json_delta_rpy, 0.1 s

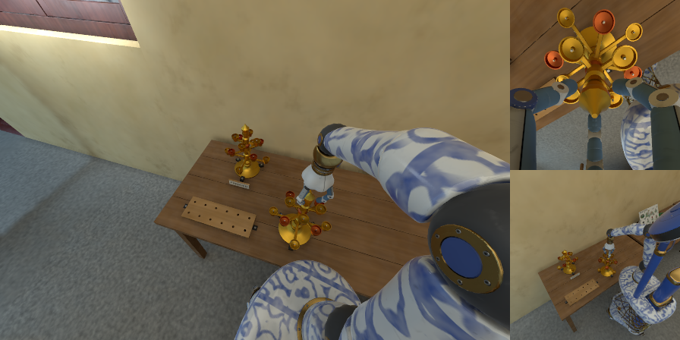R 376 161 297, 0 0 -100, -83 -56 0, 48, tips 0 -32 146, 27 16 147, -28 16 147. Base. Camera 8 185 828, 57 28 -78, 44 -90 0

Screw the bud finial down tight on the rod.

{"arm": {"rotation": {"roll": 0.0, "pitch": 0.0, "yaw": 2.0}}}
